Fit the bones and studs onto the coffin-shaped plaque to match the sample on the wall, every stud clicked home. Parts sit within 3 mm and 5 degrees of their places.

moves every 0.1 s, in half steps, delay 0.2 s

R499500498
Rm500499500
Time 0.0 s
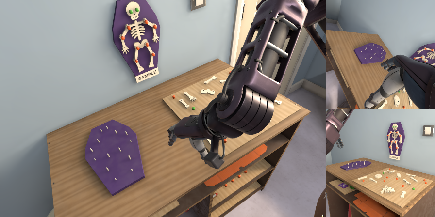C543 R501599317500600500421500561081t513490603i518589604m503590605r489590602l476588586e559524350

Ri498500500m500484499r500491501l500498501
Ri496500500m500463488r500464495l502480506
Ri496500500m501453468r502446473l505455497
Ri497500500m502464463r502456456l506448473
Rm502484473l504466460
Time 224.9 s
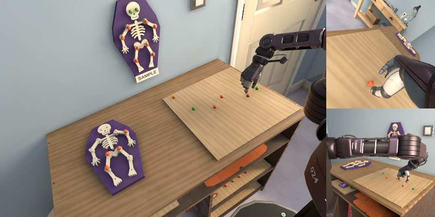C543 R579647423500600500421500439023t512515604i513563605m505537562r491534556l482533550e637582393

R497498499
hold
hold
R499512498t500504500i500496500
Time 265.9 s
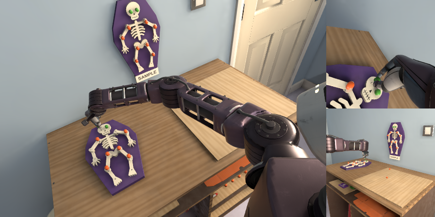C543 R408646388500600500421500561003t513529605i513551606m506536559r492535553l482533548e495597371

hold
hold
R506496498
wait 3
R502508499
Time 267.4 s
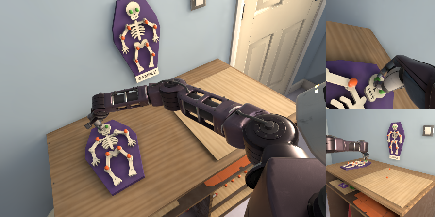C543 R409651388500600499421500561003t513528605i513551606m506536559r492535553l482533548e495600371

hold
Rt500502500i500498500
Rt500499500i500499500
Rt500498500i500502500
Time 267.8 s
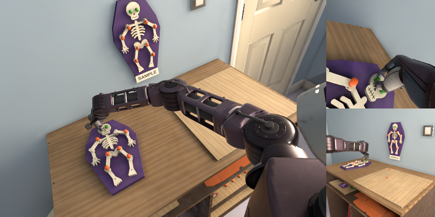C543 R409651388500600499421500561003t513528605i513551606m506536559r492535553l482533548e495600371

Rt500496500i500504500
Rt500490499i499511499m500500501r500500501l500500501
Rt500489499i499512499m500500502
Ri499508499r500500502l500500501
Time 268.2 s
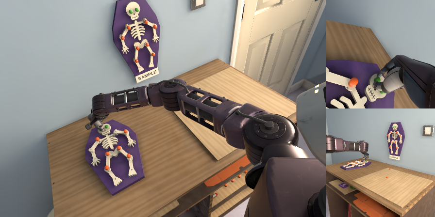C543 R409651388500600499421500561008t512525605i513553606m506537560r492535553l482533548e495600371

Rt500496500l501500501
Rm500500501l501500501
Rr500499501
R501490497l500500501
R501474497
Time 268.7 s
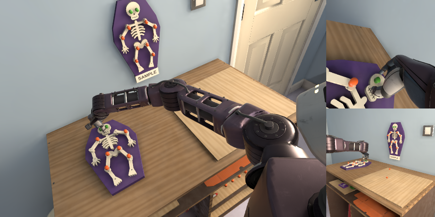C543 R409651388500600499421500561022t512515604i512563605m506536562r492534555l482533549e495600371

R510454499500498500500
R526436502500494500500
R559434509500486500500
R599450515500478500500e604472564
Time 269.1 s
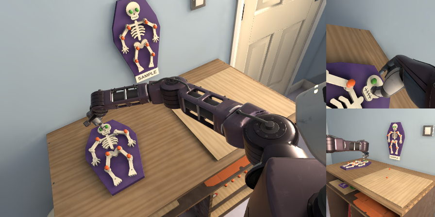C543 R410646388500600499420500560022t512515604i512563605m506536562r492534555l482533550e496598372

R628472521500470500500e634474567
R639488522500468500500
R641496521499466498500
R641498521499468498500
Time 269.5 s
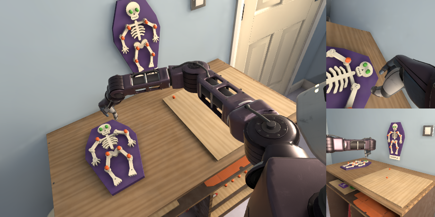C543 R429637392499600500412499547022t512515604i512563605m506536562r492534555l482533550e514593382

R641500523499466498500
R641500523497466499500
R641500523497466499500
R641500521499468498500e625472478
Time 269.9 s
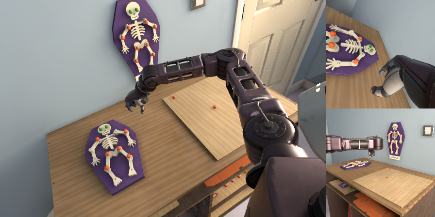C543 R456637396500600501404499527022t512515604i512563605m506536562r492534555l482533550e542589388

R639500522500468500500
R637500522498468501500
R639500523497468499500
R639500523499466498500
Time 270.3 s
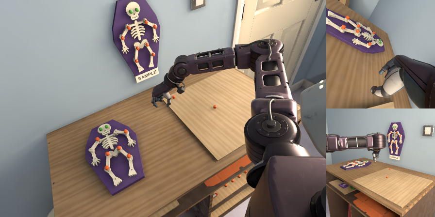C543 R483637401500600501400500505022t512515604i512563605m506536562r492534555l482533550e567583384

R639500523500466500500
R637500524500466500500
R635508523499468498500e553528462
R632520521499468498500e542528468
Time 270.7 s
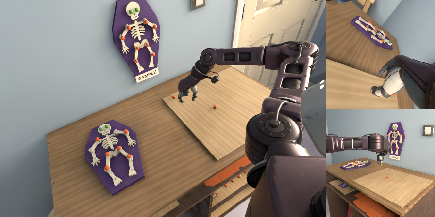C543 R510637405499600501401499483022t512515604i512563605m506536562r492534555l482533550e585583375

R610534518499474498500e523512480
R575546512499482498500e510504493
R540544506499490498500
R515528502
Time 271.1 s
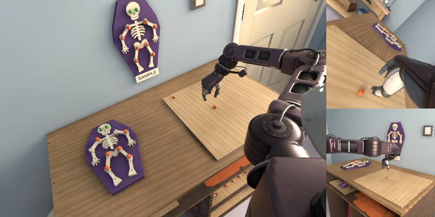C543 R534642409499600500407499464022t512515604i512563605m506536562r492534555l482533550e594587368

R503510501
hold
hold
hold
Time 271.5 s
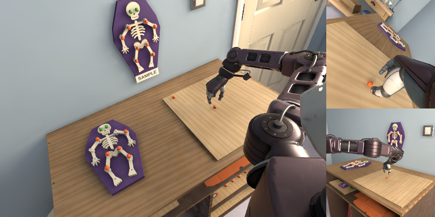C543 R538647410500600500408500462022t512515604i512563605m506536562r492534555l482533550e594589368

hold
hold
R495500497
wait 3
R500512500t500505500i500495500
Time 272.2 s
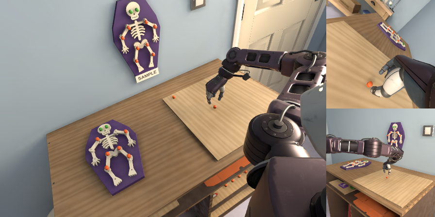C543 R537647410500600500408500462022t512515604i512563605m506536562r492534555l482533550e594589368

R502528499
R502540499t500505500
R500542500t500504500i500495500
R497528499t500504500
R497512499t500504500i500495500
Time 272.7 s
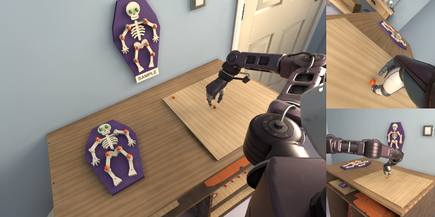C543 R538652410500600500408500462016t512520604i512559605m506536562r492534555l482533550e594591369

Rt500504500i501495500
Rt500504500i501495500
Rt500505500i501495500
Rt500505500i500495500
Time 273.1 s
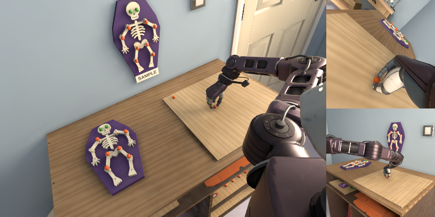C543 R538655410500600500408500462009t513524605i513554605m506536562r492534555l482533550e593592369

Rt500501500i500498500
Rt500503499i500496499m499500499r500500499l500500499
Rm500500498r500500498l500500498
Rt501507498i501495498
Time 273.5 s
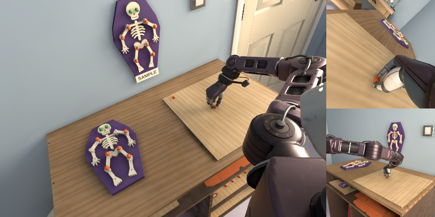C543 R538655410500600500408500462004t513527605i513550606m506536562r492534555l482533550e593592369

Rm500500498r500500498l500501498
hold
hold
R499486498t500505499m500500499r500501499
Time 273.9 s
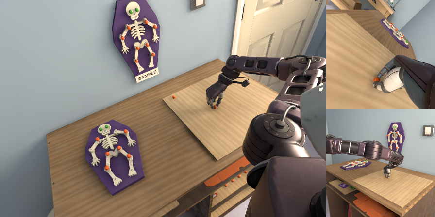C543 R538655410500600500408500462003t513527605i513550605m506537560r492534553l482533548e593592369

R497470497t500504499i501496499
R492448494
R479434492499502498500i500496499
R445430479499506498500
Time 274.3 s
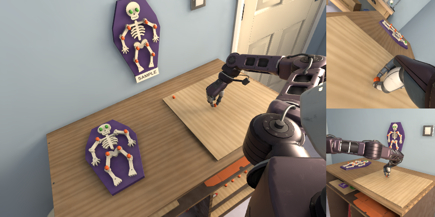C543 R538652410500600500408500462004t513527605i514550605m505537559r492534552l482534547e594591369

R410436465500510500500r500500501
R381456455500512500500m500500501
R372480452500514500500
R367494451501516502500l500499501
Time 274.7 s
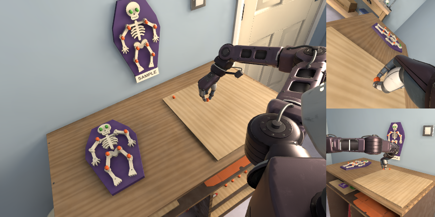C543 R522638405501600500406501467004t513527605i513550605m505537559r492534553l482534547e591584371

R365498450501516502500
R364500448501516502500
R364500448501514502500
R365500450501514502500
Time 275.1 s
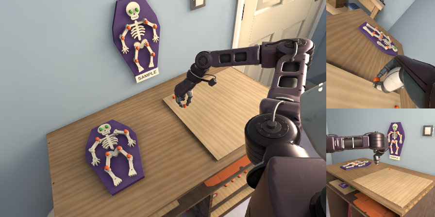C543 R500637397501600500403501476004t513527605i513550605m505537560r492534553l482533548e583581377

R365500450501516502500
R367500449501516502500
R365500450501516502500
R366500452500516500500
